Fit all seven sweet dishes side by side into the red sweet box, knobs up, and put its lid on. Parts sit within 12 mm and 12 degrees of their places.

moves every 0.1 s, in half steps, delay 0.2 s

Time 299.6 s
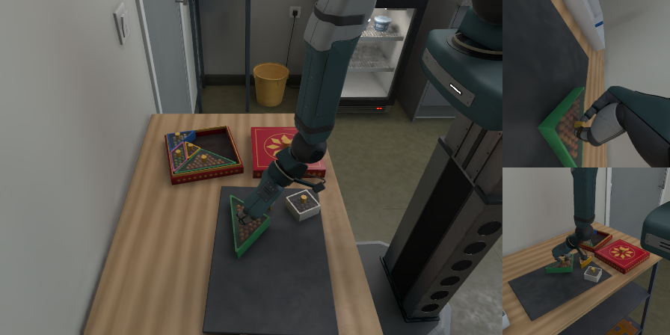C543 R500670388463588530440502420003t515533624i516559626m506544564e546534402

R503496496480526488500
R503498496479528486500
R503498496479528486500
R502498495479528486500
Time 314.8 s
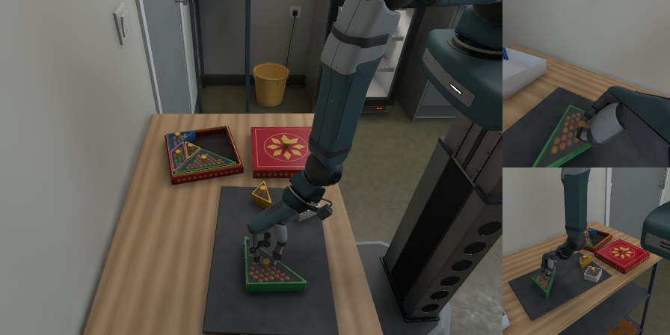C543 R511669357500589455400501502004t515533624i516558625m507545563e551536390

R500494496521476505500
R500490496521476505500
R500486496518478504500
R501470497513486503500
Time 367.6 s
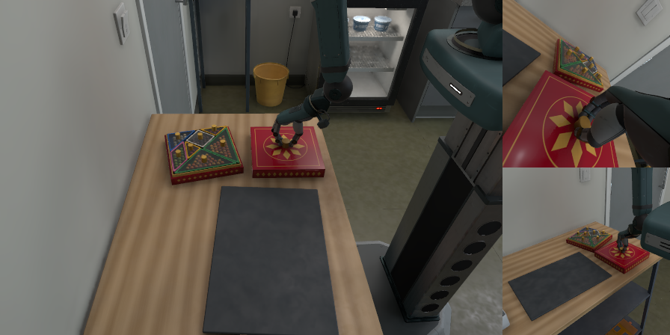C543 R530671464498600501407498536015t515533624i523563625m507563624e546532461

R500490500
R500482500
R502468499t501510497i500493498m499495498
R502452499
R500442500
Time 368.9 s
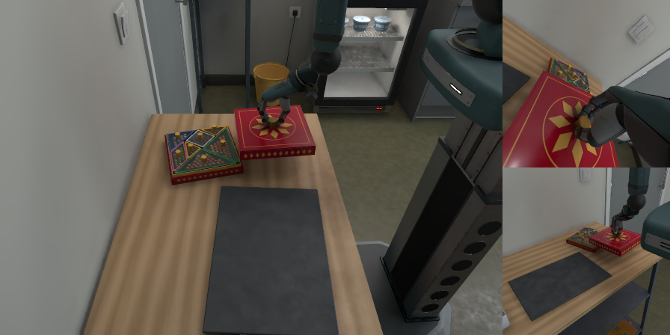C543 R516651463498600501405498531014t515533624i524562625m506562624e553512455

R389496494503488501500
R389498494504490503500
R391500493504490503500
R398502494504490503500
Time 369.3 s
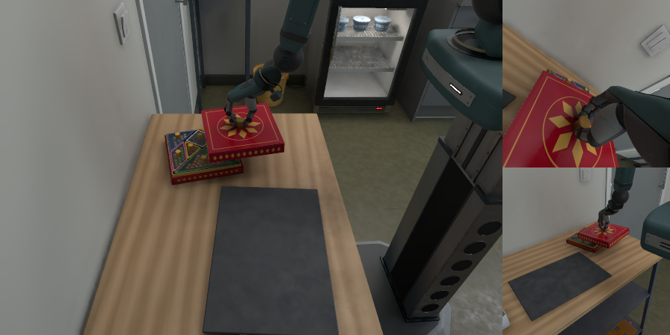C543 R492651462498600503403498523014t515533624i524562625m506562624e550515451

R411502494503492501500
R428504496501494502500
R445508497502496504500
R467514497
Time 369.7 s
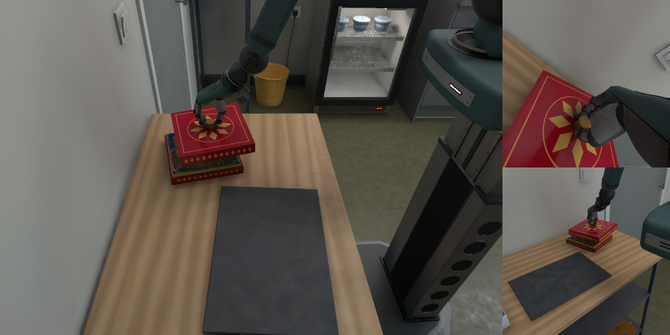C543 R474652461498600504401497517014t515533623i524562625m506562624e546523448

R486514498501498502500
R497508499
R500502500
hold
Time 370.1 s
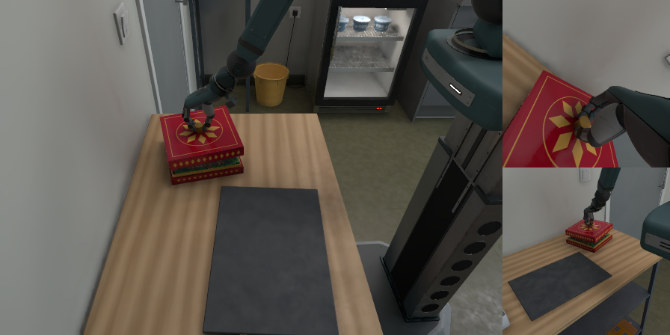C543 R465655460497600505401496514014t515533623i524562625m506562624e543529447

hold
hold
hold
R502502499498502501500
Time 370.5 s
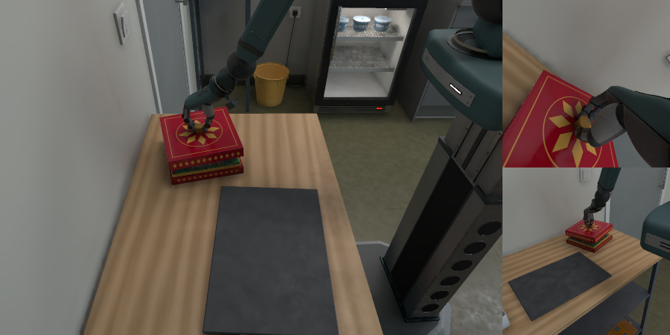C543 R465656460496600505401496514014t515533623i524562625m506562624e543530447

R504508498
R504512500498502501500
R503512501499504503500
R503514501
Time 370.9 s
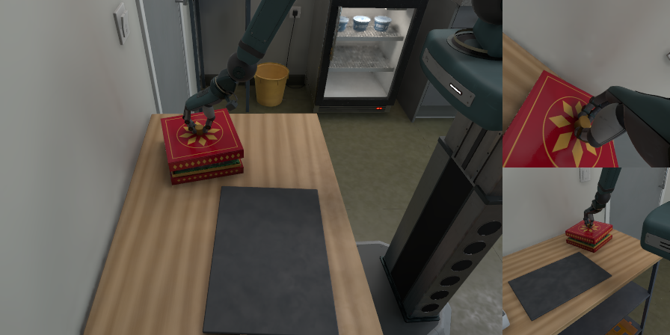C543 R466657460496600504401495515014t515533623i524562625m506562624e543531448

R504516498498502501500
R502514499
R500512500
R501514502
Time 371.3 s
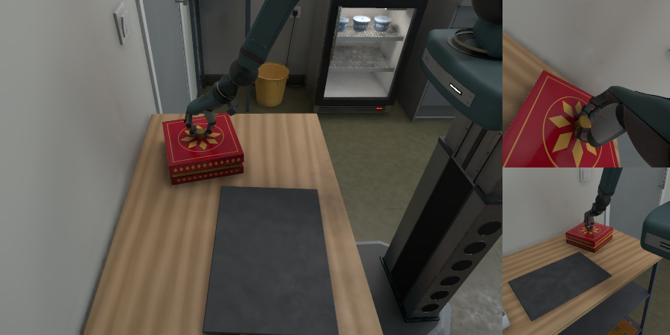C543 R466660460495600503402495517014t515533623i524562625m506562624e542534448

R501514502
R501512502
R500512500
hold
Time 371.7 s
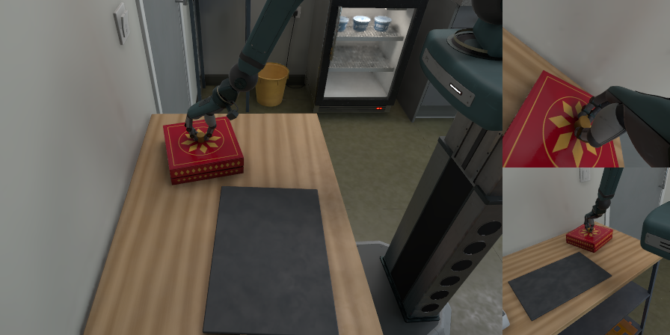C543 R466664460495600503402495517014t515533623i524562625m506562624e541537448

R502504499
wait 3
Rt500505499i499497499m500498499
Rt500501500i500499500m500499500
Rt500498500i500502500m500502500
R500502500t500496500i500504500m500504500
R500492500t500490500i500510500m500510500
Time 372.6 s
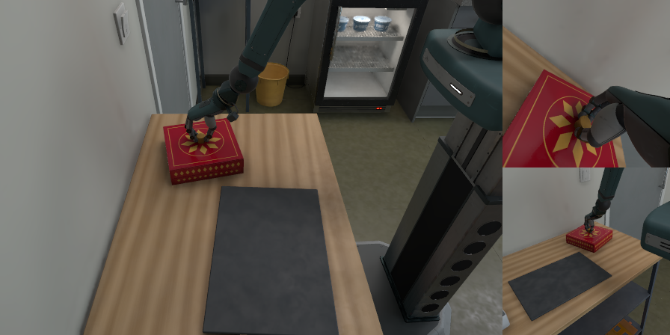C543 R466665460495600503402494517014t515533624i524562625m506562624e541538448

R500478500t500487500m500510501
R503462501501500502500t500491500m501506501
R504450500500500504500t500497501
R508442498503500510500
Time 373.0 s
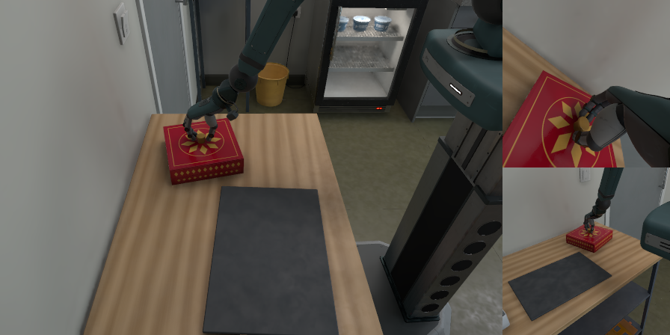C543 R466664460495600503402494517028t515526624i524569625m506569624e542537448

R514440497503500514500i499501500
R524442494505500518500
R533444494504500521500
R547448492503500519500
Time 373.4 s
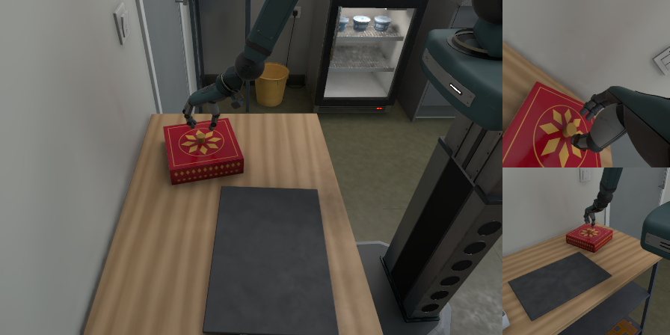C543 R467653460490599505402489517038t515520625i524573625m507573625e544526447

R557454489504500516500m500501500
R555468490503500510500
R545484491501500506500
R529494494
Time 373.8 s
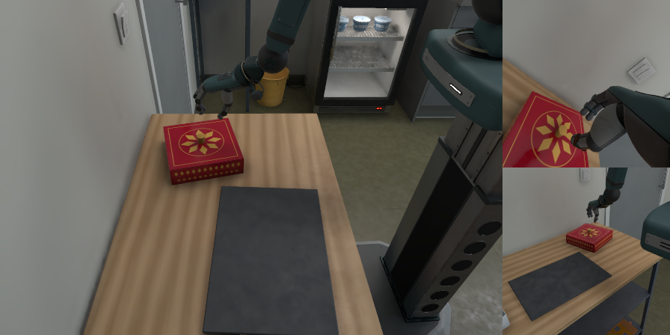C543 R475642459476597507405475517038t515521625i524574625m507573625e549515447

R516500496
R508500498500500500500
hold
hold
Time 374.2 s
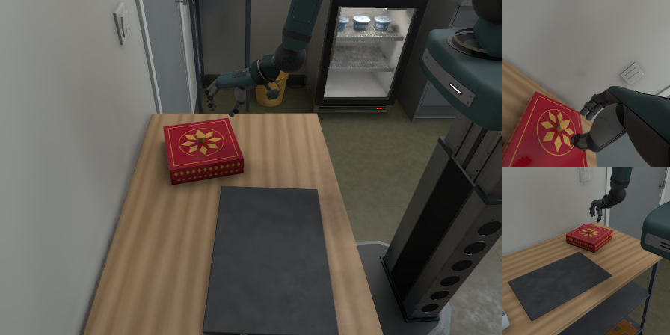C543 R483638457471595508406470517038t515521625i524574625m507574625e551512446

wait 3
R500502500
hold
R500502500
hold
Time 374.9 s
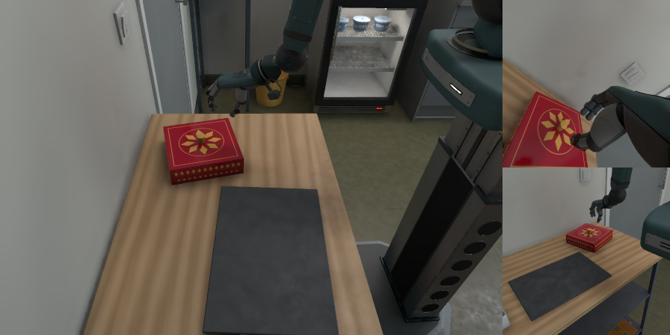C543 R483638457471595508406470517038t515521625i524574625m507574625e551512446

hold
hold
hold
hold
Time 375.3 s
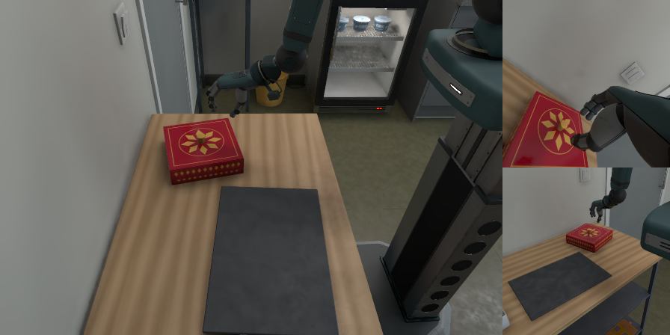C543 R483638457471595508406470517038t515521625i524574625m507574625e550512446

hold
hold
hold
hold
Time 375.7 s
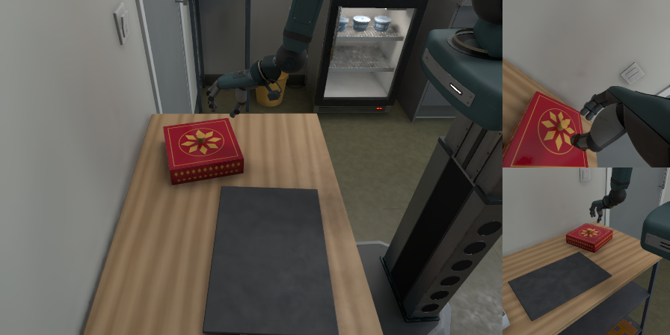C543 R483638457471595508406470517038t515521625i524574625m507574625e550512446

done
